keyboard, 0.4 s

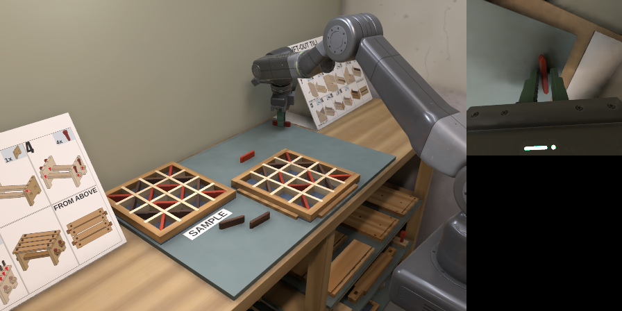R 159 545 1315, 7 98 19, 31 -20 93, 18. Base. Camera 575, -1 46 89, 100 1 0

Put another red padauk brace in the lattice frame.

> a1 r1 x18
